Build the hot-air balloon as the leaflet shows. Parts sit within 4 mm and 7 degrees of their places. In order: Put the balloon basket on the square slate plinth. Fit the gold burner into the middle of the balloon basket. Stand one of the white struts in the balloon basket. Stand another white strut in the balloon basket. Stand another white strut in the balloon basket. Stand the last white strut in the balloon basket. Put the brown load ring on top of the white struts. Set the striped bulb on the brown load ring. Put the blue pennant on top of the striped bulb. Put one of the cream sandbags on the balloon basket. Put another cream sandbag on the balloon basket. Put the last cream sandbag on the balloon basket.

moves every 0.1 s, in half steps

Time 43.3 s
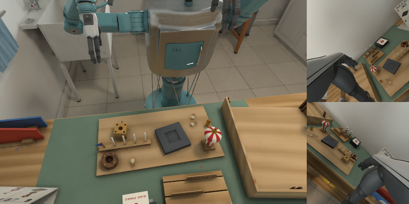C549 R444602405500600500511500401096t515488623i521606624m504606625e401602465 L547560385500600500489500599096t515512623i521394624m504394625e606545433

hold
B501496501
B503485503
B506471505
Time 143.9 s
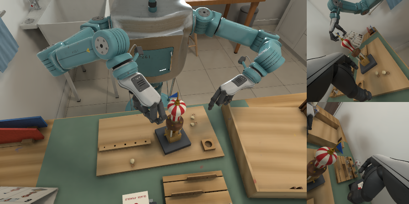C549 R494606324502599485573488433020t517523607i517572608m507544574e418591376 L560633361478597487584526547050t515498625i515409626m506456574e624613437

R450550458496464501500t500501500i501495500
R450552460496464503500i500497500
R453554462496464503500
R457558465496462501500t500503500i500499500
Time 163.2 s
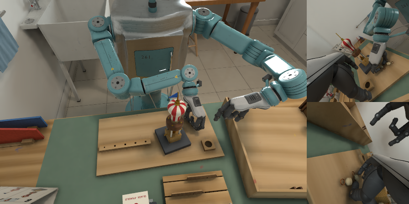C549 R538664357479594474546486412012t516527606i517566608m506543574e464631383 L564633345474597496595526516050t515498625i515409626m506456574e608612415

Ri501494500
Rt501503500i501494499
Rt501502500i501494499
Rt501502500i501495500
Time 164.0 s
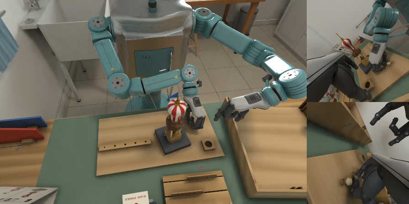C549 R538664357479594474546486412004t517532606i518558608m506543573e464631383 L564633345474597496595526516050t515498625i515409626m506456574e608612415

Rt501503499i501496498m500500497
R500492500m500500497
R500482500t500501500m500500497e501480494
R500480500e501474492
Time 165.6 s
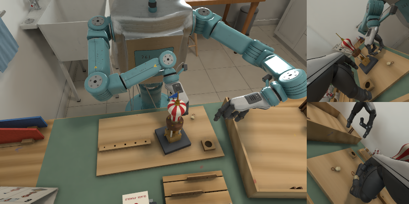C549 R524652368507599487535485407003t518532606i518558608m506544567e446624376 L564633345474597496595526516050t515498625i515409626m506456574e608612415

R427500544514508468500e402522503
R429500509514508466500t499501500i501496498e391530514 L500500500
R432500475514510466500e382532525
R446502444512510466500m500501499e392534536
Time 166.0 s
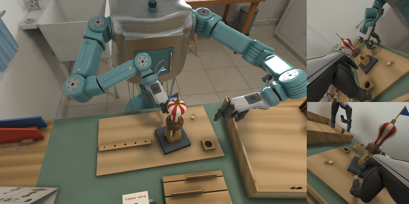C549 R510652368531595495525487404003t517533607i519558608m506544567e423630379 L564633345474597496595526516050t515498625i515409626m506456574e608612415

R462500426510508466500t499500499e408528538
R467502420510508466500m500500501e422520536
R467502418508508467500e434514535
R469502417508508465500e444512534
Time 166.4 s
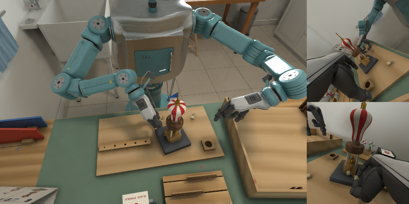C549 R504651351553585499516488402004t517532606i519558608m506544568e406634386 L564633345474597496595526516050t515498625i515409626m506456574e608612415

R470502421506508465500e456510532
R474504427504508467500e471512526
R484506438502508471500e484514518
R503514459503506475500
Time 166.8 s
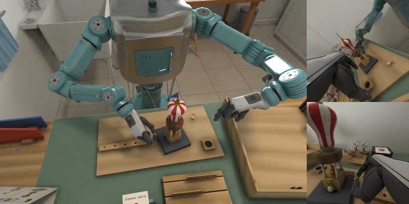C549 R500652336571571498508489401004t517532606i519558608m506544568e399636392 L564633345474597496595526516050t515498625i515409626m506456574e608612415

R520518483502506482500
R522514499500504488500
R515508504501502492500
R506504503
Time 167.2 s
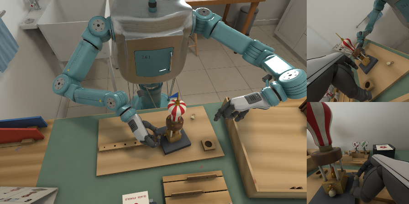C549 R504655336576565497506489401004t517532606i519558608m506544568e402641393 L564633345474597496595526516050t515498625i515409626m506456574e608612415

hold
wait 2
R502502500
R506504501
R508506503
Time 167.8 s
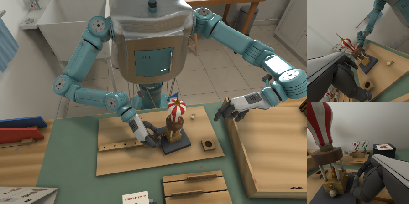C549 R505655336576564497505489401004t517532606i519558608m506544568e402642393 L564633345474597496595526516050t515498625i515409626m506456574e608612415

R510506503
R508506503
R508504503
R508504503
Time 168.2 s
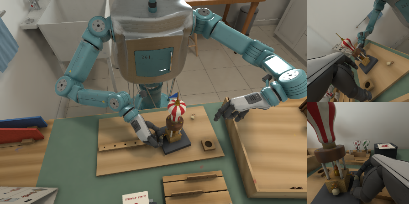C549 R507656337576565497505489401004t517532606i519558608m506544568e404643393 L564633345474597496595526516050t515498625i515409626m506456574e608612415

R508504503
R506504503
hold
hold
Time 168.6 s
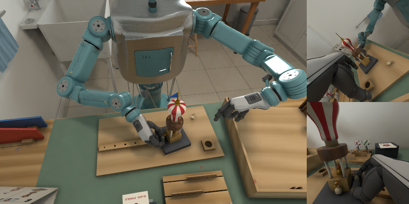C549 R508657337576565497505489401004t517532606i519558608m506544568e405644393 L564633345474597496595526516050t515498625i515409626m506456574e608612415

hold
Ri500498499
Ri500499500
Rt500499500i500501500
Rt500498501i500502500
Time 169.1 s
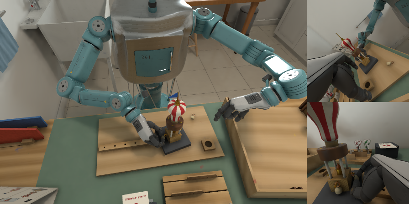C549 R508657337576565497505489401004t517531606i518558608m506544568e405644393 L564633345474597496595526516050t515498625i515409626m506456574e608612415

Rt500497500i500503499
Rt500493501i499509499m500500502
Rt500496500m500500504
Rt500499500i499505500m500500505
